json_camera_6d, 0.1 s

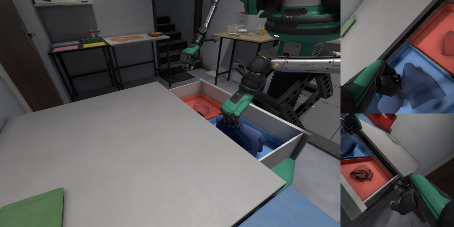R 113 -267 909, -11 90 42, -65 26 -72, 35, tips 15 22 124, 21 72 125, 4 72 125, -13 73 121, -28 75 109. L 240 32 595, 30 73 61, 89 -44 9, 3, tips 15 -33 125, 21 -52 126, 2 -51 127, -13 -48 122, -28 -49 109. Base. Camera 487, -5 -82 -57
{"right": {"position": [0.113, -0.267, 0.909], "rotation": [0.755, 0.348, -0.555, -0.647, 0.257, -0.718], "gripper": 0.035, "thumb": [0.015, 0.022, 0.124], "index": [0.021, 0.072, 0.125], "middle": [0.004, 0.072, 0.125], "ring": [-0.013, 0.073, 0.121], "little": [-0.028, 0.075, 0.109]}, "left": {"position": [0.240, 0.032, 0.595], "rotation": [-0.332, -0.523, 0.785, 0.894, -0.440, 0.086], "gripper": 0.003, "thumb": [0.015, -0.033, 0.125], "index": [0.021, -0.052, 0.126], "middle": [0.002, -0.051, 0.127], "ring": [-0.013, -0.048, 0.122], "little": [-0.028, -0.049, 0.109]}, "base": [0.000, 0.000, 0.000]}

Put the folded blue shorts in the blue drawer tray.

{"right": {"position": [0.113, -0.267, 0.909], "rotation": [0.755, 0.348, -0.556, -0.647, 0.257, -0.718], "gripper": 0.035, "thumb": [0.015, 0.021, 0.124], "index": [0.022, 0.072, 0.125], "middle": [0.004, 0.072, 0.125], "ring": [-0.013, 0.074, 0.122], "little": [-0.028, 0.075, 0.109]}, "left": {"position": [0.237, 0.035, 0.595], "rotation": [-0.320, -0.524, 0.789, 0.908, -0.407, 0.098], "gripper": 0.000, "thumb": [0.019, -0.070, 0.108], "index": [0.019, -0.030, 0.116], "middle": [0.005, -0.040, 0.120], "ring": [-0.012, -0.048, 0.122], "little": [-0.028, -0.049, 0.109]}, "base": [0.000, 0.000, 0.000]}
